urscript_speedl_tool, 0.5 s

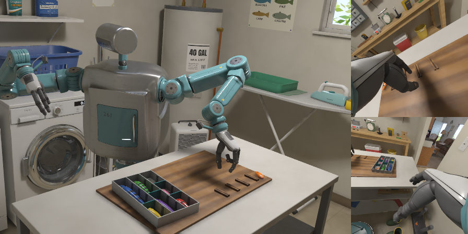R -464 433 1371, 45 88 13, 27 0 -96, 96, tips 15 -12 123, 21 106 124, 4 106 125. L 235 600 1282, -9 99 -14, -82 0 57, 18, tips 15 -24 124, 15 -70 125, 7 -44 74. Base. Camera 674, 2 31 95, 100 -7 0

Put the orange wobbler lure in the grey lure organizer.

speedl(in_tool([0.000, 0.000, 0.000, 0.00, 0.00, 0.00]), a=5) # right
rq_move(0) # right
set_thumb([0.000, 0.000, 0.000]) # right
set_index([0.000, 0.000, 0.000]) # right
set_middle([0.000, 0.000, 0.000]) # right
speedl(in_tool([-0.206, -0.081, -0.031, 0.23, 0.22, -1.07]), a=5) # left
rq_move(208) # left
set_thumb([0.000, 0.000, 0.000]) # left
set_index([0.000, 0.000, 0.000]) # left
set_middle([0.000, 0.000, 0.000]) # left
set_base([0.000, 0.000, 0.000])
